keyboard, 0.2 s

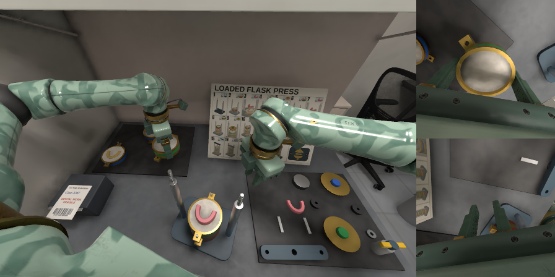R 131 404 238, 1 100 -1, 38 -1 -93, 27. L -148 405 364, -1 100 0, 38 1 -92, 92. Base. Camera 537, 0 72 70, 100 0 0

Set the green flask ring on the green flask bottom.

L> x10 B -2 -1 0.1
